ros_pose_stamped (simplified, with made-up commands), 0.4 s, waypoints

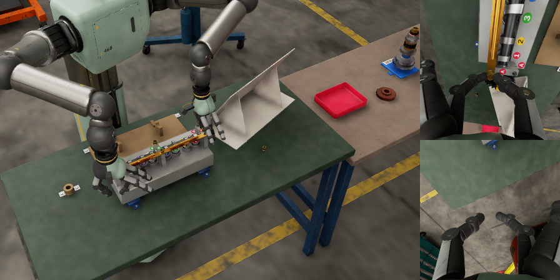R 576 -375 320, 1 1 -100, 58 81 1, 20, tips 0 -19 145, 23 103 129, 0 18 147, -23 103 129. L 469 97 185, 8 -3 -100, -97 23 -8, 8, tips 0 14 145, 23 -97 134, 0 -12 146, -23 -99 133. Base. Camera 1395 -801 1438, -49 49 -72, 71 70 0
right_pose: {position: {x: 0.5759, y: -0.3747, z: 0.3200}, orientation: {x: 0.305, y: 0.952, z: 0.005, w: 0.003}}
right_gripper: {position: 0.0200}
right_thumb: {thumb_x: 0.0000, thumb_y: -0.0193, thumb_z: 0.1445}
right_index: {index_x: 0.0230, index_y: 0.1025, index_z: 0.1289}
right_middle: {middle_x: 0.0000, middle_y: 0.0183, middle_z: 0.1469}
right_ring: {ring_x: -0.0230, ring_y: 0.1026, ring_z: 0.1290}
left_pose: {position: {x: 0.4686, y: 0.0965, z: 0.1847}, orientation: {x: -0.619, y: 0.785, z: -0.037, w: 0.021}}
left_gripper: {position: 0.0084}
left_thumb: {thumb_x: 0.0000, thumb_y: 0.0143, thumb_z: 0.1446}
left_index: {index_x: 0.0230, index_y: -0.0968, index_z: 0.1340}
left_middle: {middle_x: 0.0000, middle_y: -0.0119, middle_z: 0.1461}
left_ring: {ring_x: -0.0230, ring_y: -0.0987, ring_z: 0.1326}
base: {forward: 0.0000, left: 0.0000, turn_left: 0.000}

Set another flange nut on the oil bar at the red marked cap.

right_pose: {position: {x: 0.5758, y: -0.3746, z: 0.3201}, orientation: {x: 0.306, y: 0.952, z: 0.005, w: 0.003}}
right_gripper: {position: 0.0203}
right_thumb: {thumb_x: 0.0000, thumb_y: -0.0190, thumb_z: 0.1440}
right_index: {index_x: 0.0230, index_y: 0.1033, index_z: 0.1290}
right_middle: {middle_x: 0.0000, middle_y: 0.0186, middle_z: 0.1470}
right_ring: {ring_x: -0.0230, ring_y: 0.1026, ring_z: 0.1291}
left_pose: {position: {x: 0.4706, y: 0.0984, z: 0.1812}, orientation: {x: -0.619, y: 0.785, z: -0.033, w: 0.020}}
left_gripper: {position: 0.0000}
left_thumb: {thumb_x: 0.0000, thumb_y: 0.0029, thumb_z: 0.1400}
left_index: {index_x: 0.0230, index_y: -0.0994, index_z: 0.1321}
left_middle: {middle_x: 0.0000, middle_y: 0.0066, middle_z: 0.1377}
left_ring: {ring_x: -0.0230, ring_y: -0.1009, ring_z: 0.1305}
